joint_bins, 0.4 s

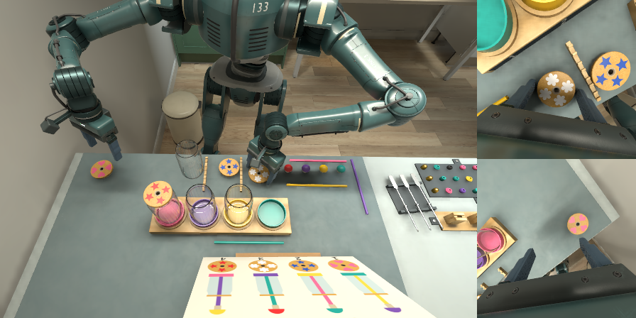R joints 71 57 -66 105 73 -95 59, 483 -291 164, 17 -4 -98, -26 -97 0, 86. L joints 76 48 -102 123 -119 70 -130, 373 145 32, 15 -9 -98, -52 -86 0, 80. Torso joints 416. Base. Camera 770 156 726, -52 -11 -84, -24 97 2

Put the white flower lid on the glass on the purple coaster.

128 128 128 128 128 128 128 200 128 128 128 128 128 128 128 135 128 128 128 128
